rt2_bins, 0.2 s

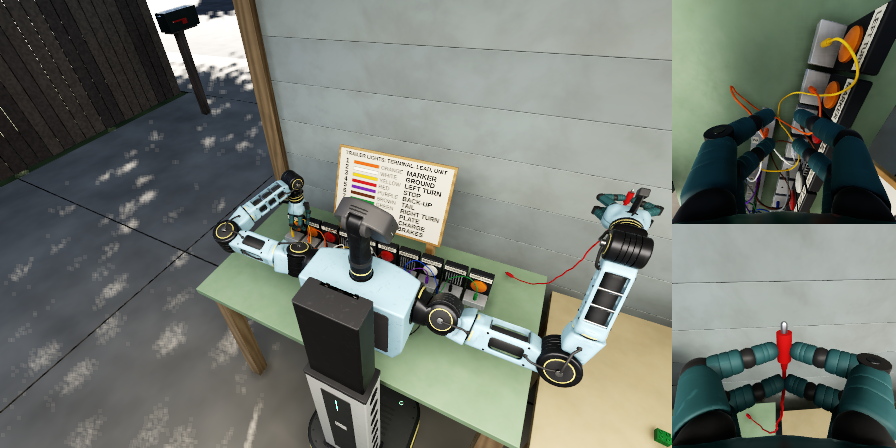R 398 -556 560, 99 -6 -16, -7 -100 0, 8, tips 19 -12 109, 19 12 109, -19 7 109, -19 -7 108. L 326 418 196, 0 0 -100, 98 18 0, 19, tips 19 18 131, 19 -17 131, -19 -18 131, -19 17 131. Base. Camera -520 -313 1154, 63 41 -66, 49 -87 -9

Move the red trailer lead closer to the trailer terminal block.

0 91 138 128 128 128 128 255 128 128 128 128 128 128 128 128 128 128 128 128 128 128 128 128 128 128 212 128 128 128 128 128 128 128 128 128 128 128 128 128 128 128
